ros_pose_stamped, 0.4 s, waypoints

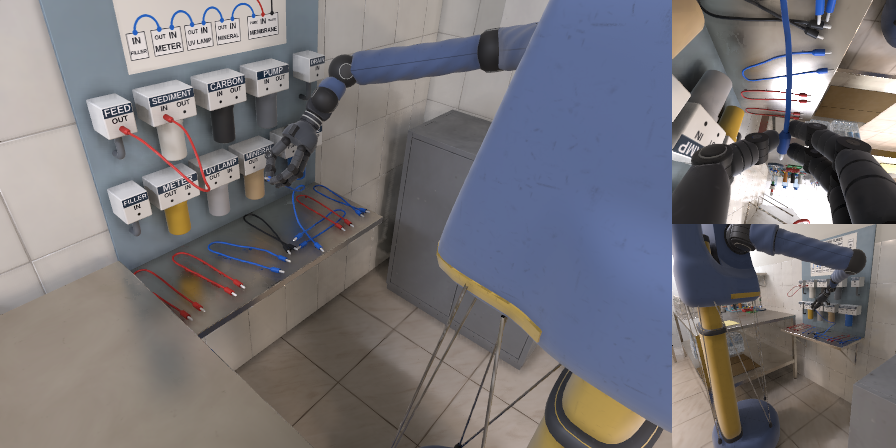R 791 17 1013, -1 71 -70, -99 -9 -7, 7, tips 0 -16 176, 15 13 178, -15 14 178. Base. Camera -124 678 1644, 58 -58 -57, -69 -73 4
pose: {position: {x: 0.7911, y: 0.0167, z: 1.0125}, orientation: {x: -0.690, y: 0.612, z: 0.261, w: 0.285}}
gripper: {position: 0.0073}
thumb: {thumb_x: 0.0000, thumb_y: -0.0161, thumb_z: 0.1764}
index: {index_x: 0.0152, index_y: 0.0132, index_z: 0.1780}
middle: {middle_x: -0.0152, middle_y: 0.0143, middle_z: 0.1784}
base: {forward: 0.0000, left: 0.0000, turn_left: 0.000}

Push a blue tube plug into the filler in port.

pose: {position: {x: 0.7969, y: 0.0443, z: 1.0620}, orientation: {x: -0.645, y: 0.610, z: 0.298, w: 0.352}}
gripper: {position: 0.0000}
thumb: {thumb_x: 0.0000, thumb_y: -0.0010, thumb_z: 0.1700}
index: {index_x: 0.0152, index_y: 0.0028, index_z: 0.1737}
middle: {middle_x: -0.0152, middle_y: 0.0019, middle_z: 0.1739}
base: {forward: -0.0003, left: 0.0000, turn_left: 0.000}
